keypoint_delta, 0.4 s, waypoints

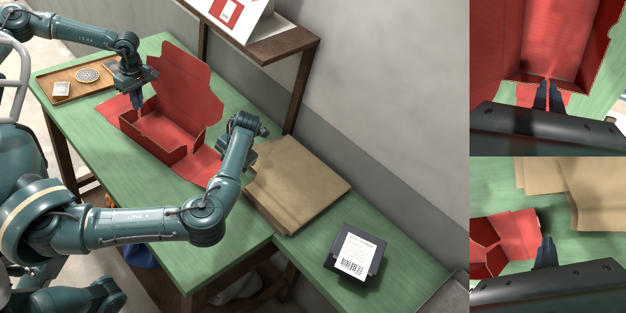R 82 920 813, -11 98 14, 76 17 -63, 0. L -211 912 1056, 10 99 -8, -66 1 -75, 7. Base. Camera 1780, 8 72 68, 99 -11 0

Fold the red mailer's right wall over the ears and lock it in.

R498543497493496517499500511 L502512502493499493499500500 B500500500
